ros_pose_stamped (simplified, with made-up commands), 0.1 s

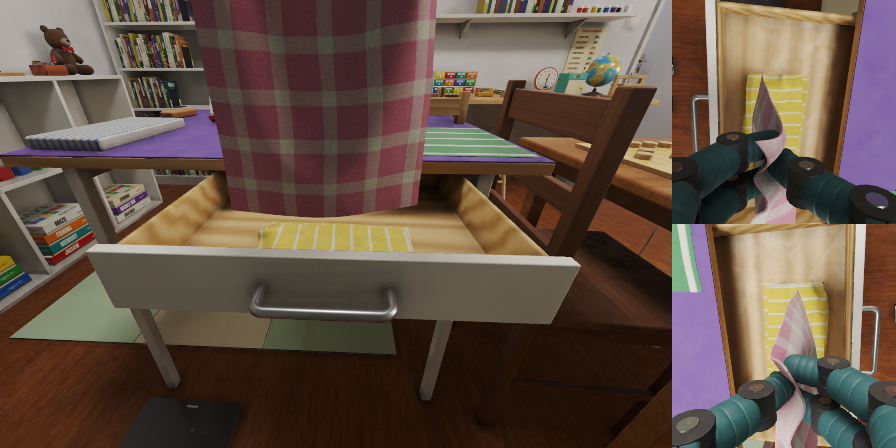R 507 -50 1037, 18 0 -98, -98 1 -18, 0, tips 0 -2 145, 12 8 144, -12 5 147. L 505 132 1037, 17 0 -99, 99 1 17, 0, tips 0 -2 143, 12 -9 145, -12 -10 145. Base. Head 3 29. Camera 184 5 918, 88 4 -48, 5 -100 0
right_pose: {position: {x: 0.5073, y: -0.0504, z: 1.0373}, orientation: {x: -0.702, y: 0.706, z: -0.062, w: 0.063}}
right_gripper: {position: 0.0000}
right_thumb: {thumb_x: 0.0000, thumb_y: -0.0018, thumb_z: 0.1448}
right_index: {index_x: 0.0115, index_y: 0.0075, index_z: 0.1443}
right_middle: {middle_x: -0.0115, middle_y: 0.0054, middle_z: 0.1474}
left_pose: {position: {x: 0.5050, y: 0.1321, z: 1.0372}, orientation: {x: 0.700, y: 0.709, z: 0.060, w: 0.060}}
left_gripper: {position: 0.0000}
left_thumb: {thumb_x: 0.0000, thumb_y: -0.0017, thumb_z: 0.1431}
left_index: {index_x: 0.0115, index_y: -0.0090, index_z: 0.1450}
left_middle: {middle_x: -0.0115, middle_y: -0.0096, middle_z: 0.1451}
base: {forward: 0.0000, left: 0.0000, turn_left: 0.000}
head: {pan: 0.050, tilt: 0.500}

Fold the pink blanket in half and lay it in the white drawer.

right_pose: {position: {x: 0.5030, y: -0.0508, z: 1.0267}, orientation: {x: -0.703, y: 0.706, z: -0.061, w: 0.062}}
right_thumb: {thumb_x: 0.0000, thumb_y: 0.0232, thumb_z: 0.1280}
right_index: {index_x: 0.0115, index_y: -0.0083, index_z: 0.1365}
right_middle: {middle_x: -0.0115, middle_y: -0.0187, middle_z: 0.1340}
left_pose: {position: {x: 0.5007, y: 0.1326, z: 1.0257}, orientation: {x: 0.700, y: 0.709, z: 0.060, w: 0.060}}
left_thumb: {thumb_x: 0.0000, thumb_y: -0.0226, thumb_z: 0.1290}
left_index: {index_x: 0.0115, index_y: 0.0077, index_z: 0.1371}
left_middle: {middle_x: -0.0115, middle_y: 0.0075, middle_z: 0.1372}
base: {forward: 0.0000, left: -0.0001, turn_left: 0.000}
head: {pan: 0.050, tilt: 0.498}
